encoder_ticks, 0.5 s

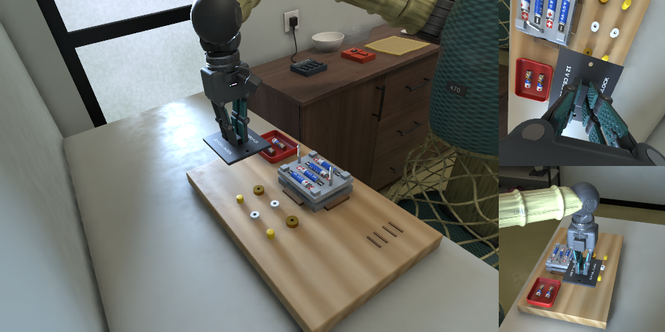R joints 117 18 68 78 -63 -84 -47, 841 13 157, 1 0 -100, 98 18 1, 13. Torso joints 477. Camera 982 591 504, -22 -77 -60, -93 35 -11
3378,2255,2825,2933,1336,1095,1509,13,477

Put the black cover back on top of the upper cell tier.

3412,2227,2847,3055,1356,1127,1647,0,479
